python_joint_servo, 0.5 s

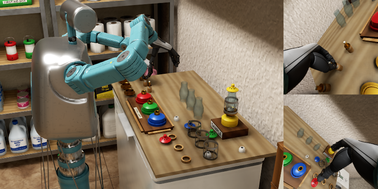R joints 135 51 -91 120 89 -89 69, 446 -193 347, 0 0 -100, 100 0 0, 96, tips 15 -12 123, 21 106 124, 4 106 125. L joints 77 73 -79 114 65 -50 27, 497 305 79, 0 0 -100, -93 36 0, 2, tips 15 -38 124, 21 -56 125, 4 -56 125. Torso joints 296. Base. Camera -38 -1675 957, 22 87 -44, 97 -26 -2
right.servo_j([2.354, 0.896, -1.597, 2.102, 1.562, -1.550, 1.208])
right.gripper.move(0.096)
right.move_thumb(0.015, -0.012, 0.123)
right.move_index(0.021, 0.106, 0.124)
right.move_middle(0.004, 0.106, 0.125)
left.servo_j([1.339, 1.269, -1.384, 1.997, 1.126, -0.869, 0.470])
left.gripper.move(0.002)
left.move_thumb(0.015, -0.038, 0.124)
left.move_index(0.021, -0.056, 0.125)
left.move_middle(0.004, -0.056, 0.125)
torso.move(0.296)
base.move(0.000, 0.000, 0.000)

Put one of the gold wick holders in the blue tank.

left.servo_j([1.469, 1.241, -1.281, 2.076, 1.241, -1.080, 0.499])
left.gripper.move(0.000)
left.move_thumb(0.016, -0.046, 0.122)
left.move_index(0.020, -0.053, 0.124)
left.move_middle(0.004, -0.053, 0.124)
